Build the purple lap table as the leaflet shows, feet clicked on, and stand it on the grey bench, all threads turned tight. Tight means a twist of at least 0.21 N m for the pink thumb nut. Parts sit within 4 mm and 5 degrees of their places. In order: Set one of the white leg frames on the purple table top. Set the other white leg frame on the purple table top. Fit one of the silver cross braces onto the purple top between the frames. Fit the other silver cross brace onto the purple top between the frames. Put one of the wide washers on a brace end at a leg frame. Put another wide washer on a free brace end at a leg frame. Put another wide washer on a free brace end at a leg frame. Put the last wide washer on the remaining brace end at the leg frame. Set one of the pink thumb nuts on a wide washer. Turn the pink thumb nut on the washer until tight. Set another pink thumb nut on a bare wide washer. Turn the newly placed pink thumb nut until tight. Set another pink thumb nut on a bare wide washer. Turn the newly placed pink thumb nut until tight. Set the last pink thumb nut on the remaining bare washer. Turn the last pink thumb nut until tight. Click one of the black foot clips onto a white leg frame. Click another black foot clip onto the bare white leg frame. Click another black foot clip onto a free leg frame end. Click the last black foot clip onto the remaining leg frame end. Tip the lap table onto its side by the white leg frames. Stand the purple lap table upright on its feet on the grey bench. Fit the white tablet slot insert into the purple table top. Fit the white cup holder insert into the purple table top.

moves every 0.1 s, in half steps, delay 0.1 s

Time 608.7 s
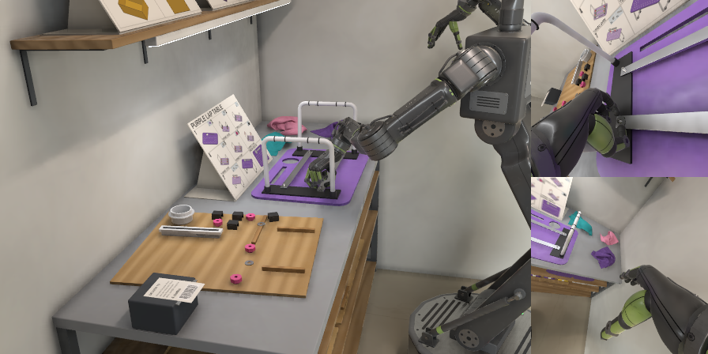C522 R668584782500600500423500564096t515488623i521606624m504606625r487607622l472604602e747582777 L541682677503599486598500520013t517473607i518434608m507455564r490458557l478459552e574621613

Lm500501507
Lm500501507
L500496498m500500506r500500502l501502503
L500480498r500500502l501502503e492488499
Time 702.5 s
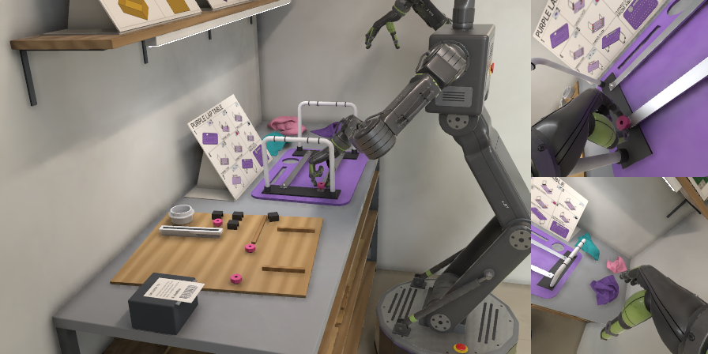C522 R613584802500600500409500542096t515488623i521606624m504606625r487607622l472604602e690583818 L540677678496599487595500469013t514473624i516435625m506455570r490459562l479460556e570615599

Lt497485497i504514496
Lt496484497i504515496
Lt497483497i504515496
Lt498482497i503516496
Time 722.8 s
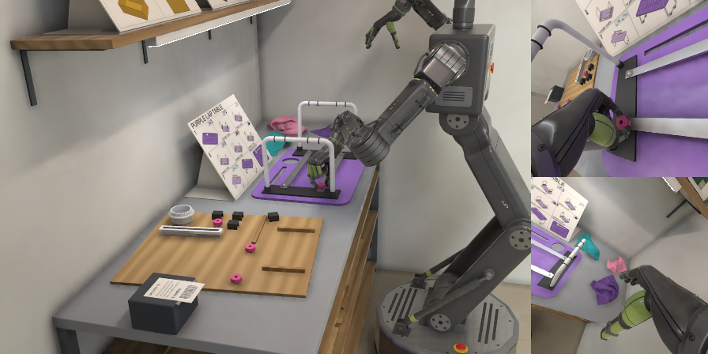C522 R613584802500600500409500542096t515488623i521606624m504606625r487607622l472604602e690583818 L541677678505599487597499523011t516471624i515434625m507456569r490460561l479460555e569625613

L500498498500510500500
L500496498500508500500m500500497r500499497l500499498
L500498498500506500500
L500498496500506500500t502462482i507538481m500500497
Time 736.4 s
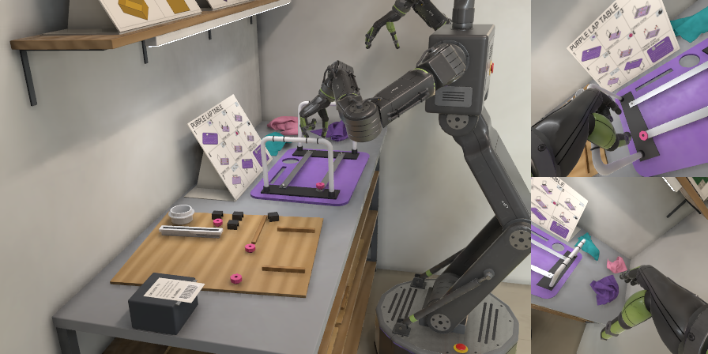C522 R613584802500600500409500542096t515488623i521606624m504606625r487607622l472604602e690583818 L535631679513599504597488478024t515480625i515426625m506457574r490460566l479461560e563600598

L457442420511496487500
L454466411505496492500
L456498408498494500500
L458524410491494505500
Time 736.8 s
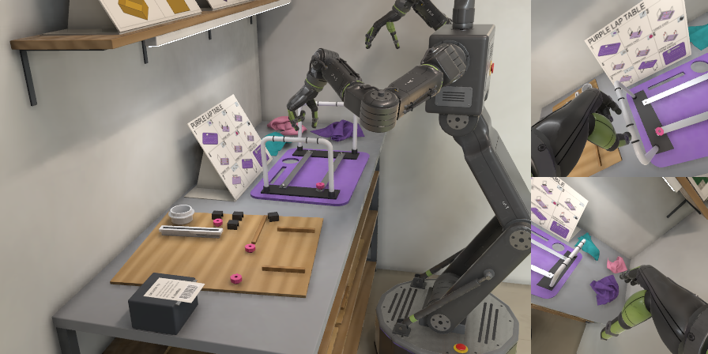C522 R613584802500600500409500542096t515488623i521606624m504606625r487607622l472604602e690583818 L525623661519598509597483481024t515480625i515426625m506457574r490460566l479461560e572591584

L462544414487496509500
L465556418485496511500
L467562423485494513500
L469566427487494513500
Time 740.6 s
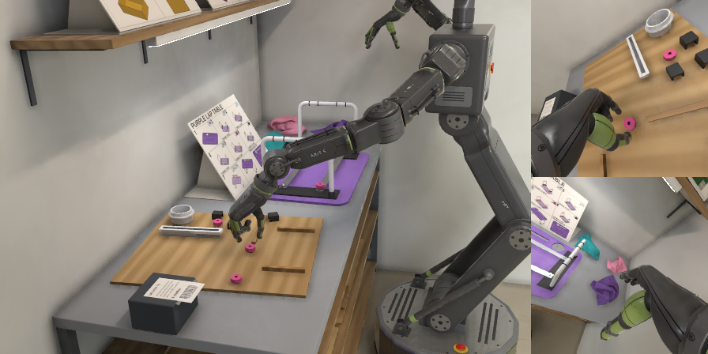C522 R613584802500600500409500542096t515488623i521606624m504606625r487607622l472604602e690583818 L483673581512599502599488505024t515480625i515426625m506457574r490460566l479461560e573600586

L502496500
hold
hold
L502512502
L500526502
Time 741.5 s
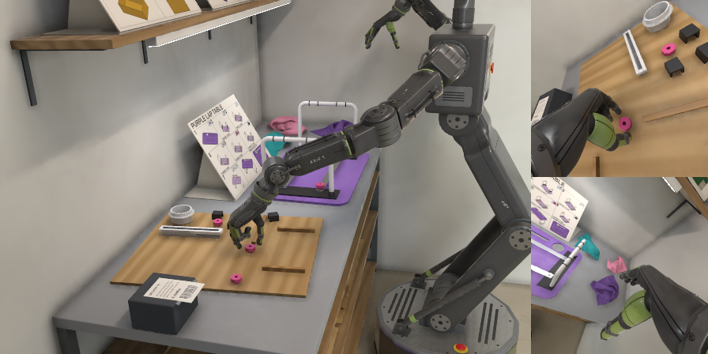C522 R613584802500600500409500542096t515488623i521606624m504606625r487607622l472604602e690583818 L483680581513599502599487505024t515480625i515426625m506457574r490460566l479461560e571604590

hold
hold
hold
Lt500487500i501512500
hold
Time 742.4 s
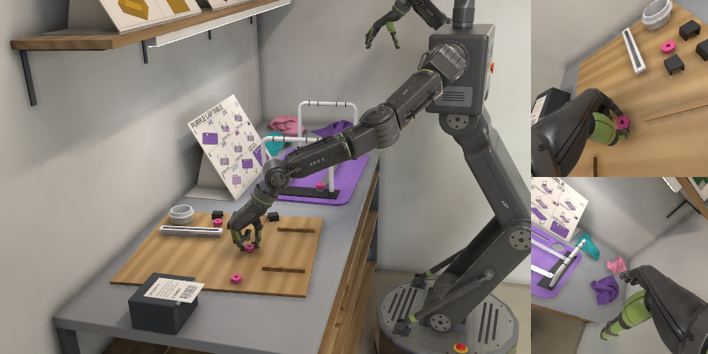C522 R613584802500600500409500542096t515488623i521606624m504606625r487607622l472604602e690583818 L483681581513599502599487506013t515473625i515433626m506457574r490460566l479461560e571604590

Lm500500497
Lt501487497i501512497m500500497r500500497l501500497
Lm500500497r500500497
Lm500500497l500500497
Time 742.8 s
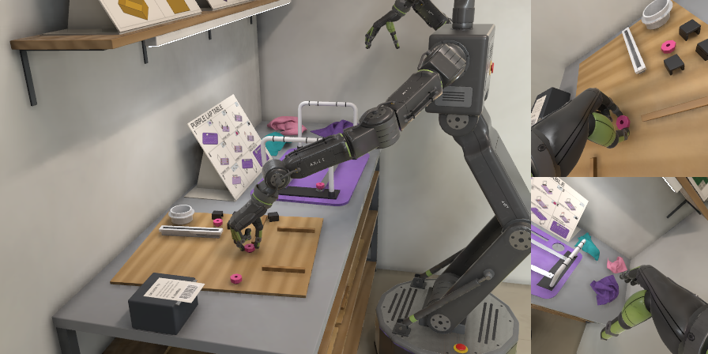C522 R613584802500600500409500542096t515488623i521606624m504606625r487607622l472604602e690583818 L483681581513599502599487506012t515472625i515434625m506457571r490460562l479461556e571604590

Lm500500497r500500497l500500498
L502488500
L502474500m500500497r500499497l500499498
L505458507
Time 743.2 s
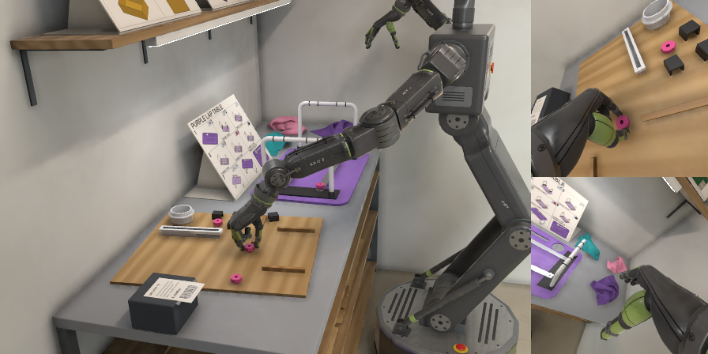C522 R613584802500600500409500542096t515488623i521606624m504606625r487607622l472604602e690583818 L482679581513599502599487505012t515472625i515434625m506457567r490460559l479461554e572603589

L510444517m500500497
L519436534500504500500
L529430557502506498500m500499498r499499499l500499499
L538430572502508496500
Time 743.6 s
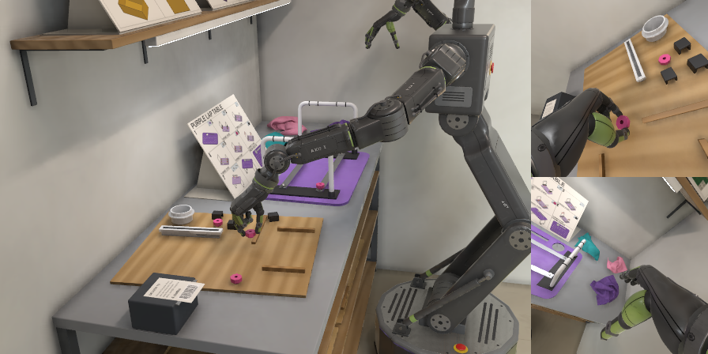C522 R613584802500600500409500542096t515488623i521606624m504606625r487607622l472604602e690583818 L485667587513599502599487504012t515472625i515434625m507457564r490459557l479460552e577594580

L539430578500510496500
L539434582501510494500m500499499r500498499l500499499
L540436584503508490500
L540436584503508488500
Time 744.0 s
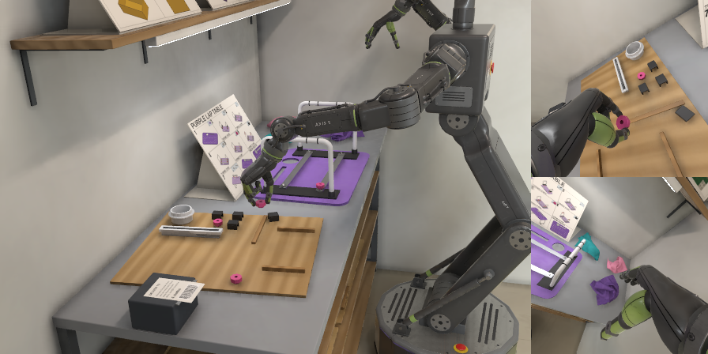C522 R613584802500600500409500542096t515488623i521606624m504606625r487607622l472604602e690583818 L493653604516599501599484497013t515472625i515434625m507455563r490457556l478458551e581587576

L538436584503510488500
L540440584503510486500
L542442586503510484500e476504518
L542444586503510484500e472508523
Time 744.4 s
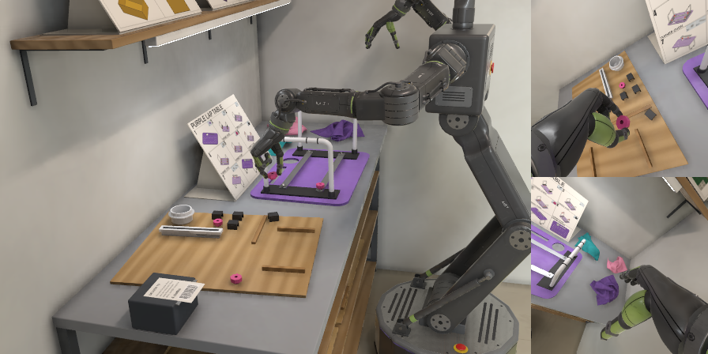C522 R613584802500600500409500542096t515488623i521606624m504606625r487607622l472604602e690583818 L502639622525597501596475490013t515472625i515434625m507455562r490457556l478458551e578586578

L542448588503510484500e467512529
L542452590503510486500
L544454590503510488500
L546460593505510488500
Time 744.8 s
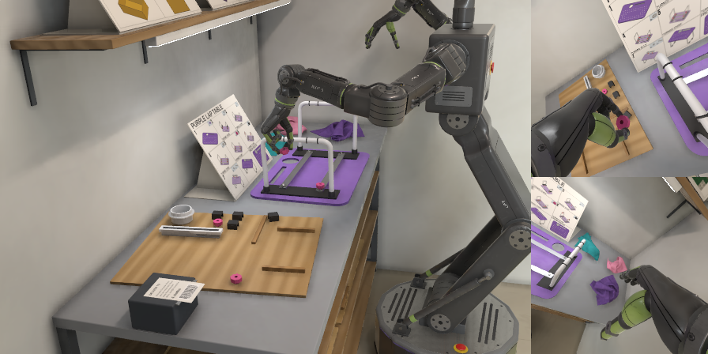C522 R613584802500600500409500542096t515488623i521606624m504606625r487607622l472604602e690582818 L512628642535594501592465482013t515472625i515434625m507455562r490457556l478458551e570589585

L547468595505510490500
L547476595505510494500
L549484597504510496500
L549494597502510498500e465512553
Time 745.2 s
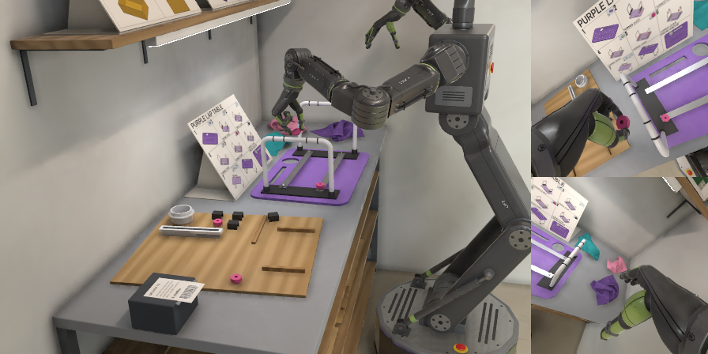C522 R613584802500600500409500542096t515488623i521606624m504606625r487607622l472604602e690582818 L522622663541591501588461474013t515472625i515434625m507455562r490457556l478458551e562593596

L549502597502510502500
L549512597503510506500
L551520595503510508500
L550528593503510510500
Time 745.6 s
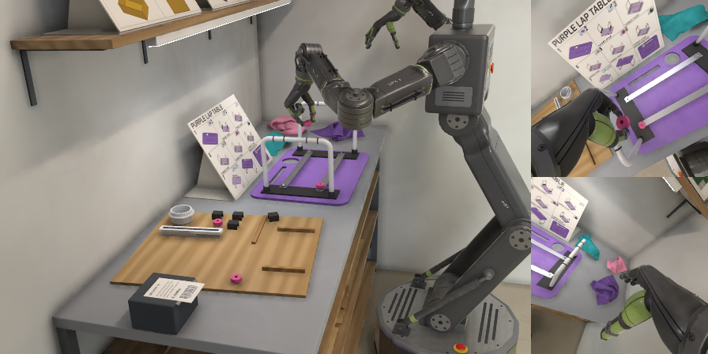C522 R613584802500600500409500542096t515488623i521606624m504606625r487607622l472604602e690583818 L533623685538593499587464467013t515472625i515434625m507455562r490457556l478458551e555597609

L548534591503510512500
L548540589501510514500
L548544587501510514500
L548548587501510514500
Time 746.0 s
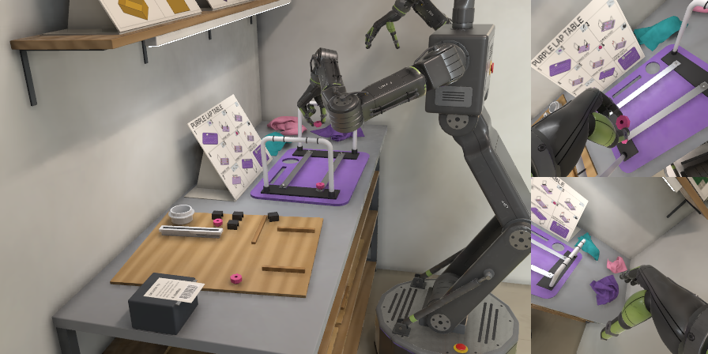C522 R613584802500600500409500542096t515488623i521606624m504606625r487607622l472604602e690583818 L543632706529596497587473460013t515472625i515434625m507455562r490457556l478458551e552604626

L546548585501508514500
L544550584501508512500e505524579
L545552582501510512500e509522577
L543552580501510512500e515526578
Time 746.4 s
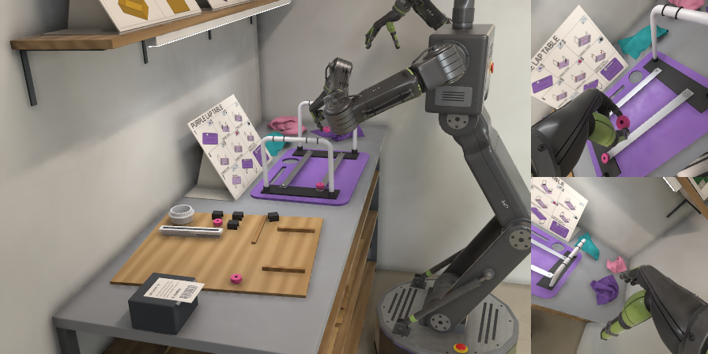C522 R613584802500600500409500542096t515488623i521606624m504606625r487607622l472604602e690582818 L553643726519598495587481454013t515472625i515434625m507455562r490457556l478458551e553610644

L543554580501508508500e521526578
L541556582501508506500
L539556582501508506500
L537556578502508504500
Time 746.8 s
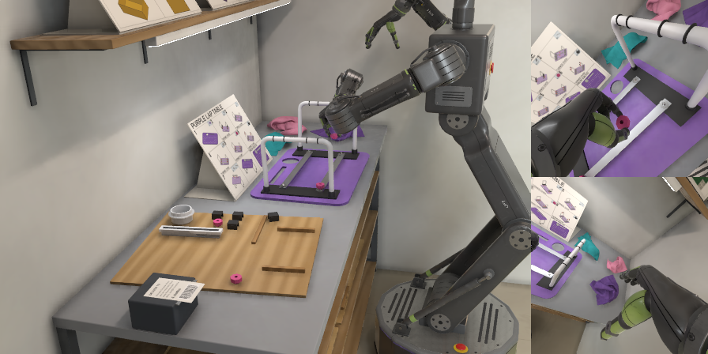C522 R613584802500600500409500542096t515488623i521606624m504606625r487607622l472604602e690583818 L561656744513599494584486448013t515472625i515434625m507455562r490457556l478458551e559616661

L534554571502506502500
L527544557502504500500
L519532538
L508518521
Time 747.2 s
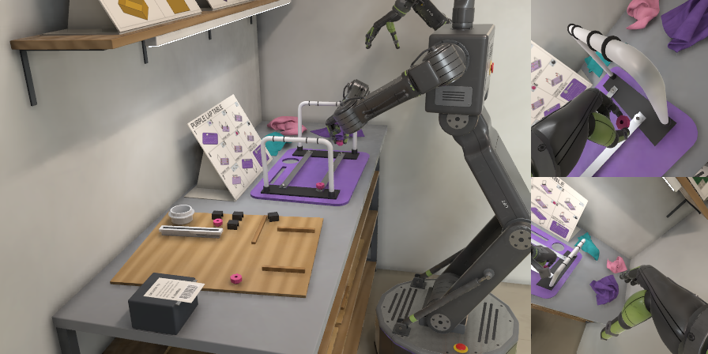C522 R613585803500600500409500542096t515488623i521606624m504606625r487607622l472604602e689583818 L568667759512599494582487444013t515472625i515434625m507455562r490457556l478458551e566620673

L503510510
L504504504
Le499494506
hold
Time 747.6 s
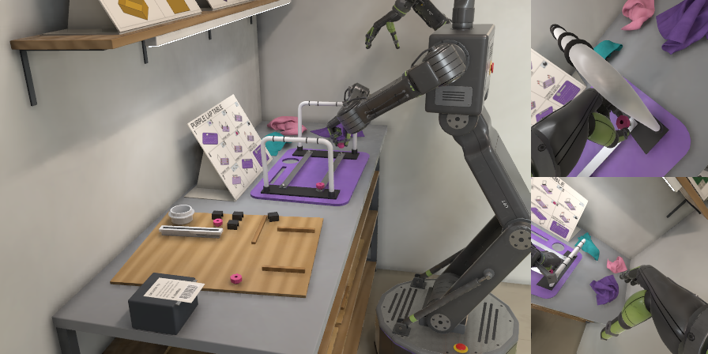C522 R613585802500600500409500542096t515488623i521606624m504606625r487607622l472604602e689583818 L569670762512599494582487445013t515472625i515434625m507455562r490457556l478458551e567620675

hold
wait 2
L500498496
L499498494
hold
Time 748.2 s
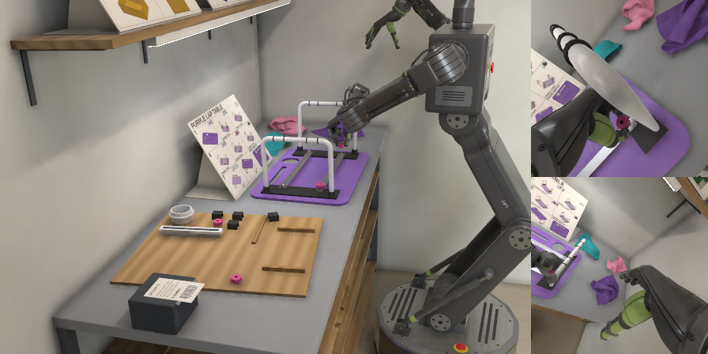C522 R613585802500600500409500542096t515488623i521606624m504606625r487607622l472604602e690583818 L569670762512599494582487445013t515472625i515434625m507455562r490457556l478458551e567619674

hold
hold
L502500498
L500504498
L500506498
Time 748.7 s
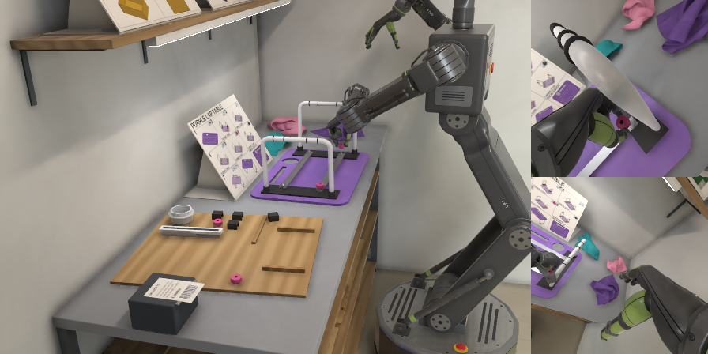C522 R613585802500600500409500542096t515488623i521606624m504606625r487607622l472604602e690583818 L569670762512599494582487445013t515472625i515434625m507455562r490457556l478458551e567620674

L500506498
L502506496
L500506496
L500506496t500488497
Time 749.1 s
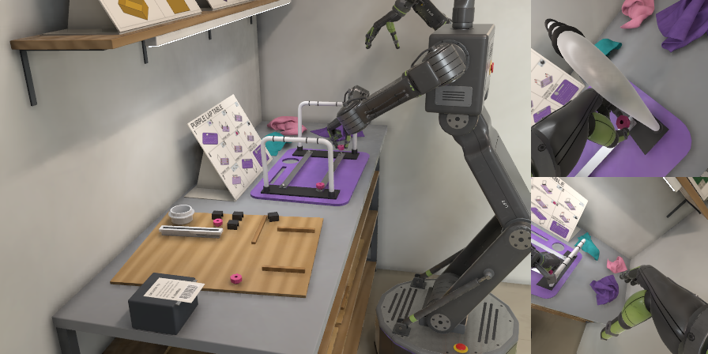C522 R613585802500600500409500542096t515488623i521606624m504606625r487607622l472604602e690583818 L569672762512599494582487445013t515472625i515434625m507455562r490457556l478458551e567620674

L500506498
L500506498
hold
L500500498
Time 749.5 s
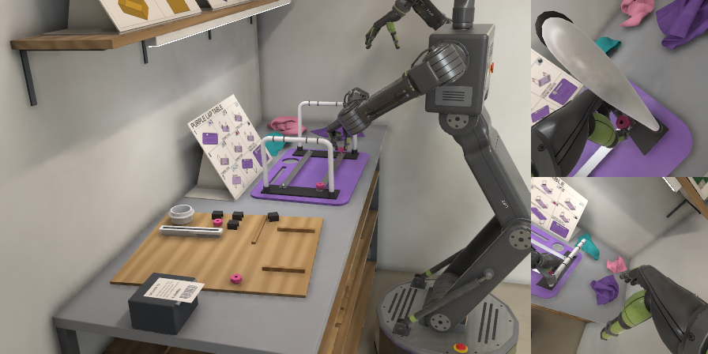C522 R613585802500600500409500542096t515488623i521606624m504606625r487607622l472604602e690583818 L569674762512599494582487445013t514472624i515434626m507455562r490457556l478458551e568621674

L502500500
L504500498
L502498496
L501498494
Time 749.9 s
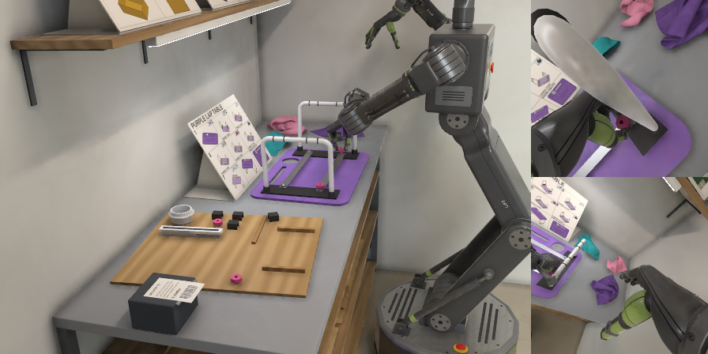C522 R613585802500600500409500542096t515488623i521606624m504606625r487607622l472604602e690583818 L569674762512599494582487445013t514472624i515434626m507455562r490457556l478458551e568621674

L499500494
L498500496
L498500500
L500500500
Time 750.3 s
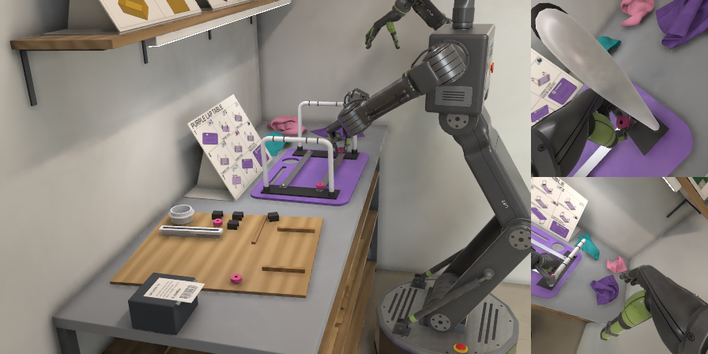C522 R613584802500600500409500542096t515488623i521606624m504606625r487607622l472604602e689583818 L568674762512599494582487445013t514472624i515434626m507455562r490457556l478458551e568621674

L502500498
L502500496
hold
hold
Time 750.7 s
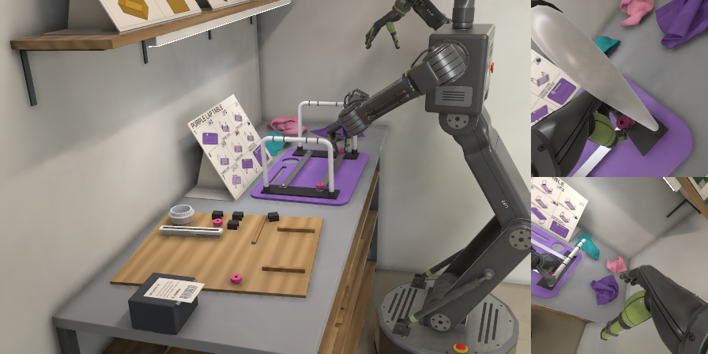C522 R613585802500600500409500542096t515488623i521606624m504606625r487607622l472604602e689583818 L569675762511599494582487445013t514472625i515434625m507455562r490457556l478458551e568622674

hold
hold
L500500496
Lt502488497
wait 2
Lt500494499i501506499m500500501r500500501l500500501
Lt500504500i500496500m500500502r500501502
Lt500505500i500495500m500500503l500501502
Lr500501502l501501502
L502498498m500500502r500500502l501501502
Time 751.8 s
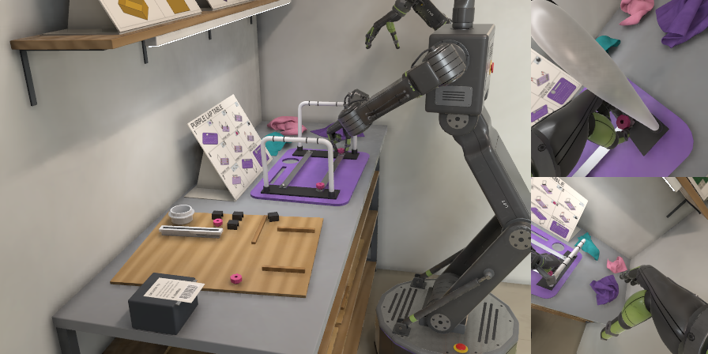C522 R613585802500600500409500542096t515488623i521606624m504606625r487607622l472604602e689583818 L569675762512599494582487445019t514476625i515430626m506455565r490458558l478459553e568622673

Lm500501502r500500502
Lt500499500i500502500l500500501
Lt500494499i500506499m500500502r500500501l500500501
Lt501487498i501513498r500500501
Lt501484497i502516497
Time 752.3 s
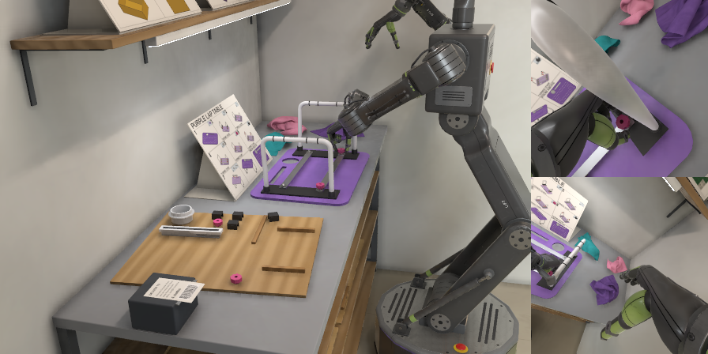C522 R613585802500600500409500542096t515488623i521606624m504606625r487607622l472604602e689583818 L569675762512599494582487445015t514474624i515432625m507456567r490458560l478459554e568622674

Lt498486497i503515497m500500501r500500501
Lt497487497l500500501
Lt497486497i504515496
Lt497485497i504515496
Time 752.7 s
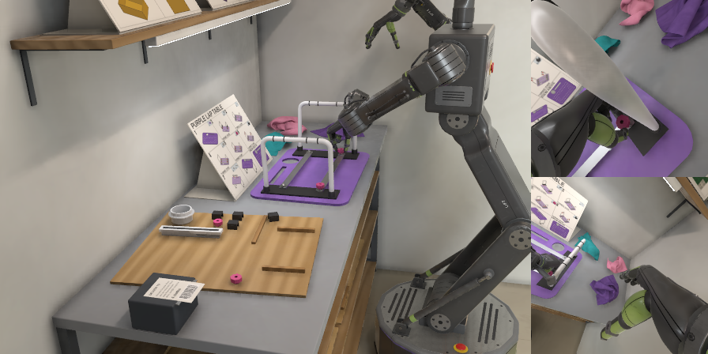C522 R613585802500600500409500542096t515488623i521606624m504606625r487607622l472604602e690583818 L569675762511599494582487445012t512471624i516434626m507456568r490458561l478459555e568622674

Lt497484497i504516496
Lt498484497i504516495
Lt499483497i502517495
Lt501483498i501517496m500500501r500500501
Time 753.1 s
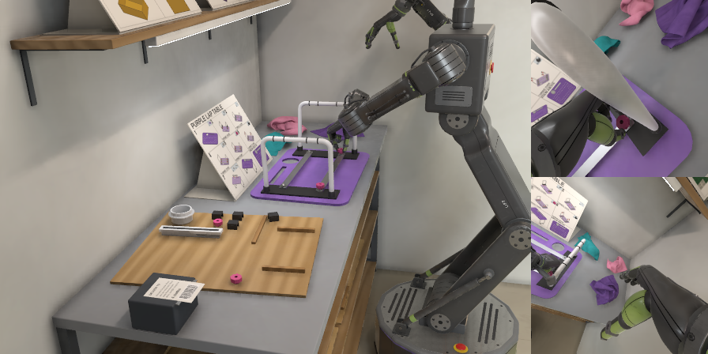C522 R613585802500600500409500542096t515488623i521606624m504606625r487607622l472604602e689583818 L569675762511599494582487445008t505468624i524436626m507456568r490458561l478459555e568622674

hold
Lt496499500i503503499
Lt495502500i504500499
Lt496503500i504499499
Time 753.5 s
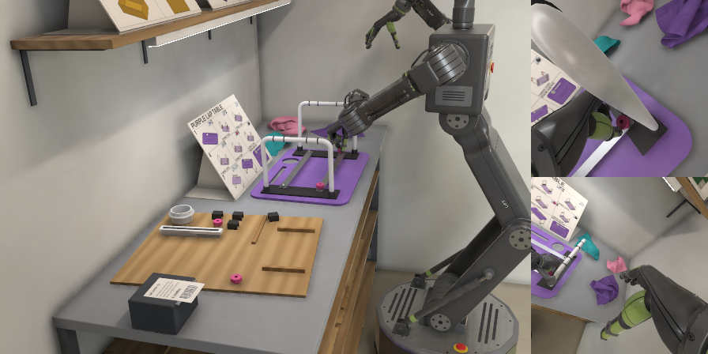C522 R613585802500600500409500542096t515488623i521606624m504606625r487607622l472604602e689583818 L569675762512599494582487445003t499465624i529438626m507456569r490458562l478459555e568622674

L500498498500502500500t500506500i499496500
Lt508508500i492493500
Lt514509500i486492500
Lt515507500i486494500
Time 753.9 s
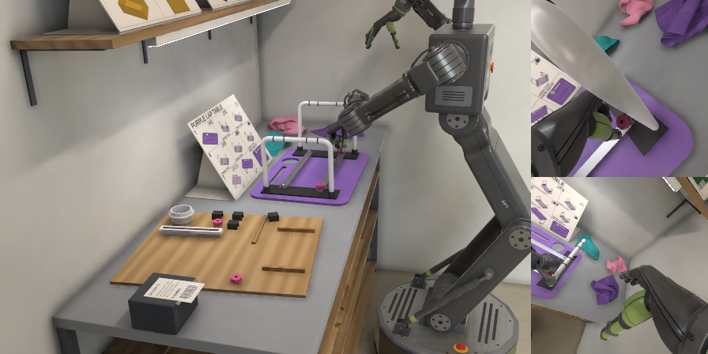C522 R613584802500600500409500542096t515488623i521606624m504606625r487607622l472604602e689583818 L569675762512599494582487444012t501472625i527433626m507456569r490458562l478459555e568622674

Lt510500499i491501499
Lt505491498i497509498
Lt503485497i501515497
Lt499486497i502515497
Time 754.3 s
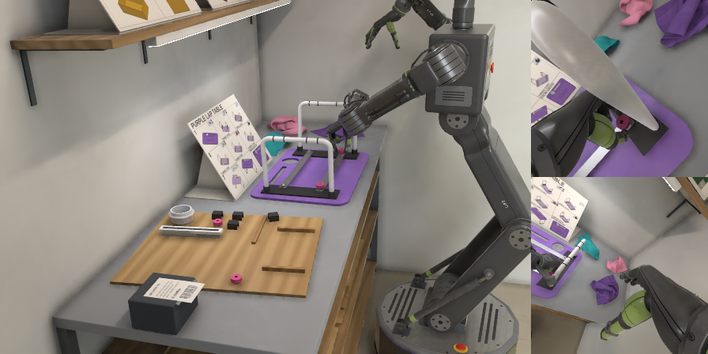C522 R613585802500600500409500542096t515488623i521606624m504606625r487607622l472604602e689583818 L569675762512599494582487444013t514473624i515433625m507456569r490458562l478459555e568622674

Lt498486497
Lt498486497i503514497
Lt497485497i504515496
Lt497485497i504515496
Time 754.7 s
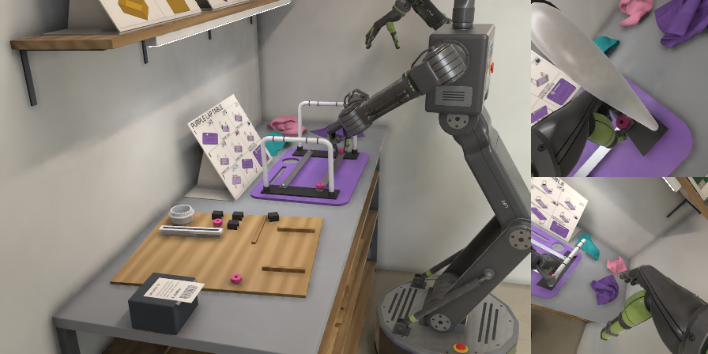C522 R613585802500600500409500542096t515488623i521606624m504606625r487607622l472604602e690583818 L569675762511599494582487444012t511471624i518434626m507456569r490458562l478459555e568622674

Lt497484497i504516496
Lt498483498i503516496
Lt500482498i502517496
hold
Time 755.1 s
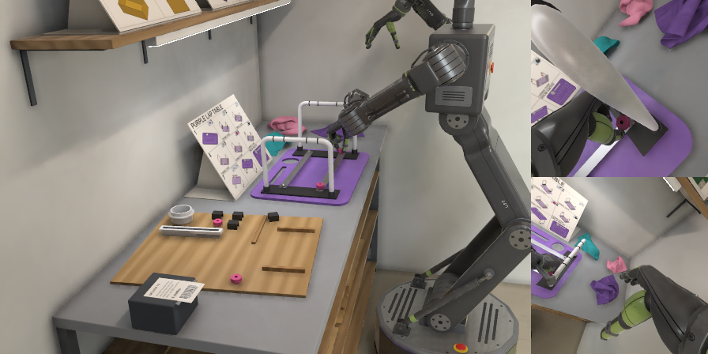C522 R613585802500600500409500542096t515488623i521606624m504606625r487607622l472604602e689583818 L569675762512599494582487444007t503468625i525437626m507456569r490458562l478459555e568621674

Lt497497500i504504500
L500500496t496500499i504501499
Lt495502499i505500499
Lt498504500i501498499
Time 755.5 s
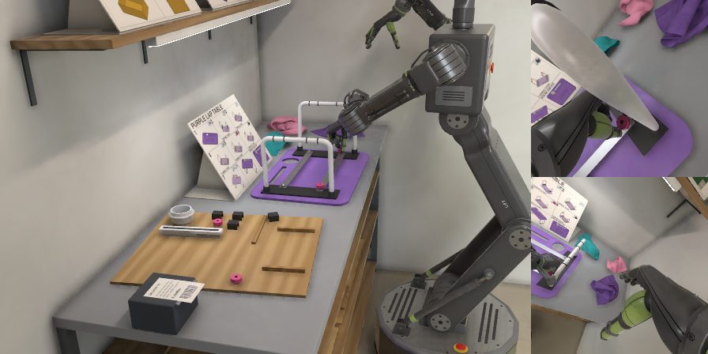C522 R613585802500600500409500542096t515488623i521606624m504606625r487607622l472604602e689583818 L569675762512599494582487444004t498466624i531438626m507456569r490458562l478459555e568622674

Lt504507500i495494500
Lt512508500i488492500
Lt515507500i485493500
Lt512503500i489498500
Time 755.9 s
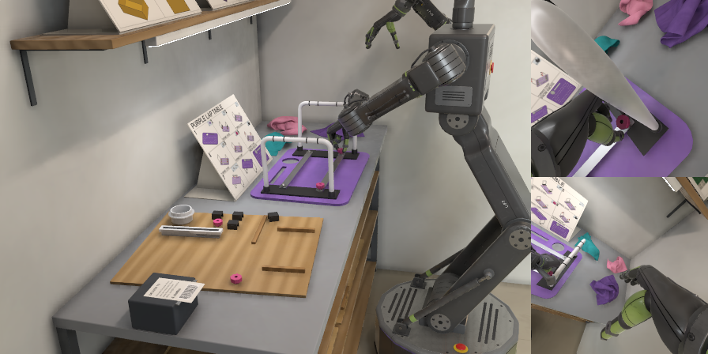C522 R613584802500600500409500542096t515488623i521606624m504606625r487607622l472604602e689583818 L569675762512599494582487444016t507474625i521431626m507456569r490458562l478459555e568622674

Lt507495499i495506499
Lt503487498i499513498
Lt502485497i501516497
Lt499486497i502515497
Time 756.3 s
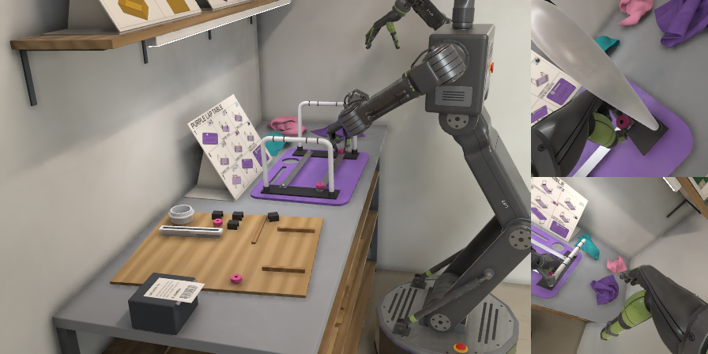C522 R613585802500600500409500542096t515488623i521606624m504606625r487607622l472604602e690583818 L569675762512599494582487444012t513472624i515433626m507456569r490458562l478459555e568622674

Lt498486497i503515496
Lt498486497i504515496
Lt497485497i504515496
Lt497484497i504516496
Lt498483497i504517495
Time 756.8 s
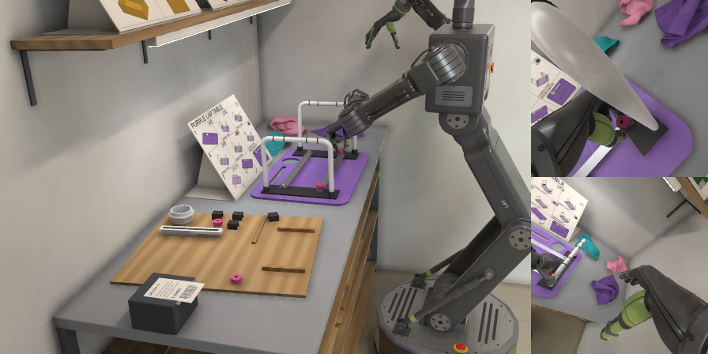C522 R613585802500600500409500542096t515488623i521606624m504606625r487607622l472604602e689583818 L569675762511599494582487444011t509471625i519434626m507456569r490458562l478459555e568622674

Lt499483497i503517495
Lt501483497i501517495
Li498517495
Lt496499500i503503500
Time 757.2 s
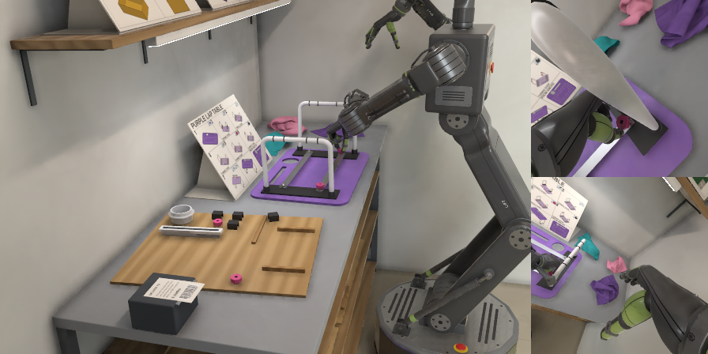C522 R613585802500600500409500542096t515488623i521606624m504606625r487607622l472604602e689583818 L569675762512599494582487444005t502466624i528438626m507456569r490458562l478459555e568622674

Lt495502500i504500500
Lt496503500i503499499
Lt502506500i498495499
Lt509508500i491492500
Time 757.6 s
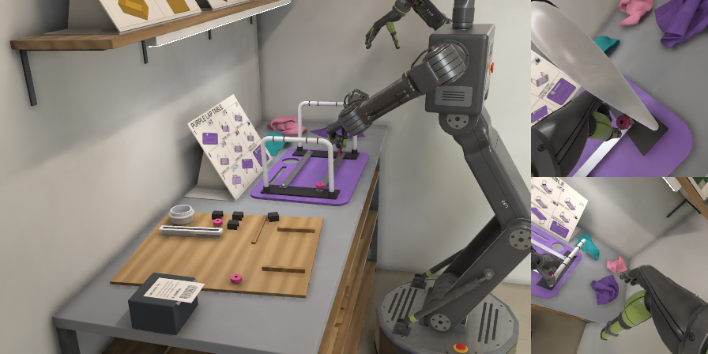C522 R613585802500600500409500542096t515488623i521606624m504606625r487607622l472604602e689583818 L569675762512599494582487444006t497468624i532438625m507456569r490458562l478459555e568622674

Lt515508500i486492500
Lt513505500i486496500
Lt509498499i492503499
Lt504490498i497511498
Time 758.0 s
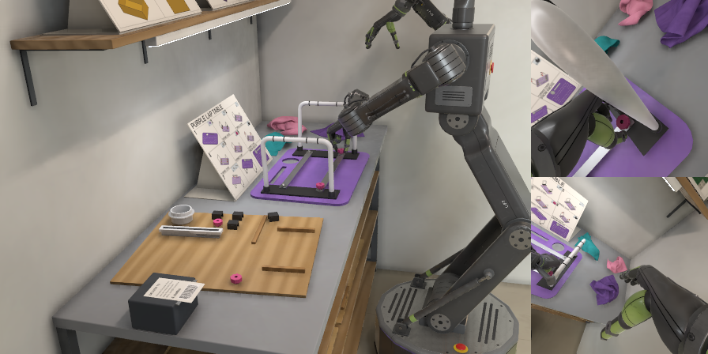C522 R613585802500600500409500542096t515488623i521606624m504606625r487607622l472604602e689583818 L569675762512599494582487444018t512475625i517430625m507456569r490458562l478459555e568622674

Lt502485497i501515497
Lt498486497i502515497
Li503515497
Lt498486497i504515496
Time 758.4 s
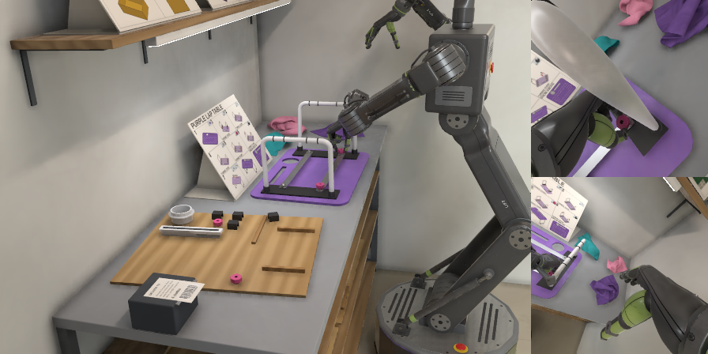C522 R613585802500600500409500542096t515488623i521606624m504606625r487607622l472604602e690583818 L569675762512599494582487444012t513472624i515433625m507456569r490458562l478459555e568622674

Lt497485497i504515496
Lt497484497i504516496
Lt498483497i504516496
Lt499483498i503517496
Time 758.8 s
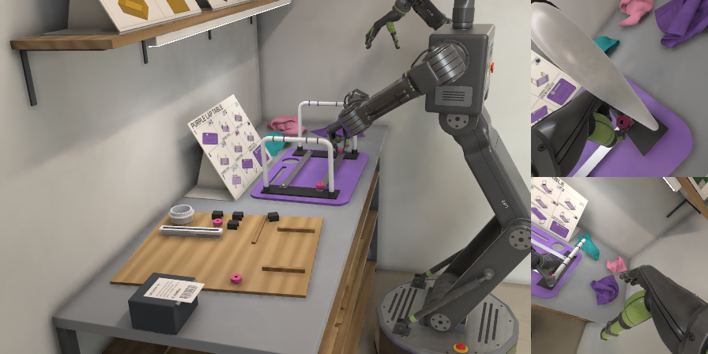C522 R613585802500600500409500542096t515488623i521606624m504606625r487607622l472604602e689583818 L569675762511599494582487444011t508470625i521434626m507456569r490458562l478459555e568622674

Lt500483498i501518496
Lt502483498i499517495
Lt496497500i502504499
Lt496500500i504501499
